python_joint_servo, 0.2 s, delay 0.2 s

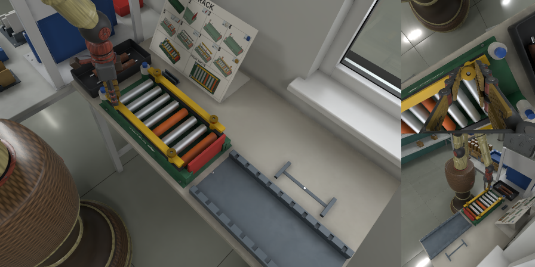R joints 6 4 41 109 0 27 32, 447 -44 914, -1 0 -100, 62 78 -1, 27. Torso joints 259. Camera 58 -618 1694, 48 27 -84, 57 -82 6
arm.servo_j([0.109, 0.062, 0.711, 1.910, 0.008, 0.469, 0.559])
arm.gripper.move(0.027)
torso.move(0.259)

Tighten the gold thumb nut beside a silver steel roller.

arm.servo_j([0.108, 0.059, 0.713, 1.912, 0.000, 0.462, 0.946])
arm.gripper.move(0.010)
